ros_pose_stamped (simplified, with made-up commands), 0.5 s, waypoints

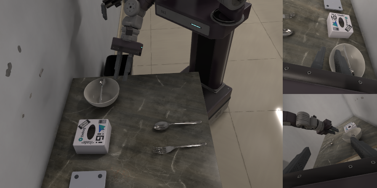R 385 -208 223, 59 80 -7, 73 -57 -38, 110. L 622 84 146, 64 25 -73, 47 -88 10, 26. Camera 1004 676 802, -42 -53 -74, -72 69 -8
right_pose: {position: {x: 0.3853, y: -0.2082, z: 0.2227}, orientation: {x: -0.705, y: -0.197, z: -0.536, w: 0.420}}
right_gripper: {position: 0.1100}
left_pose: {position: {x: 0.6222, y: 0.0836, z: 0.1463}, orientation: {x: -0.897, y: -0.243, z: -0.367, w: 0.042}}
left_gripper: {position: 0.0259}

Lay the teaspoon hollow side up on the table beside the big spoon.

right_pose: {position: {x: 0.3853, y: -0.2082, z: 0.2227}, orientation: {x: -0.704, y: -0.198, z: -0.537, w: 0.420}}
left_pose: {position: {x: 0.6302, y: -0.0180, z: 0.1344}, orientation: {x: -0.844, y: -0.361, z: -0.395, w: 0.033}}
